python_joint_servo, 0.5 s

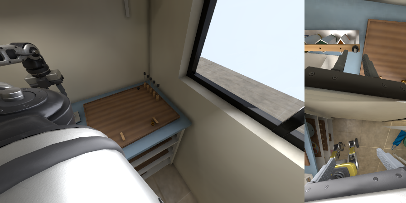R joints -4 131 43 130 -37 86 -124, 249 -205 407, 0 0 -100, 0 -100 0, 110. L joints 74 127 -92 85 -79 77 22, 86 679 188, 0 0 -100, 91 -41 0, 40. Torso joints 462. Base. Head 43 44. Camera 100 56 540, 53 49 -69, 68 -73 0
right.servo_j([-0.068, 2.288, 0.748, 2.275, -0.643, 1.498, -2.161])
right.gripper.move(0.110)
left.servo_j([1.295, 2.211, -1.600, 1.483, -1.379, 1.341, 0.390])
left.gripper.move(0.040)
torso.move(0.462)
base.move(0.000, 0.000, 0.000)
head.move(0.751, 0.760)

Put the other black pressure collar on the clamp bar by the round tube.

right.servo_j([-0.068, 2.287, 0.748, 2.275, -0.643, 1.499, -2.161])
left.servo_j([1.250, 2.219, -1.562, 1.485, -1.350, 1.346, 0.724])
